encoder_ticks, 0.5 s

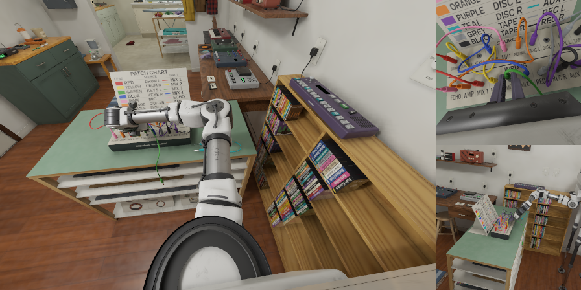R joints 14 97 -98 94 57 -77 86, 833 295 862, 62 0 -79, 1 -100 1, 13. Torso joints 567. Base. Camera 248 -10 1357, 66 -8 -75, -12 -99 0
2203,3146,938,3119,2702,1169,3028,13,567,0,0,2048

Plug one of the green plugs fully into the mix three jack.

2201,3131,927,3116,2687,1177,3034,0,567,0,0,2048
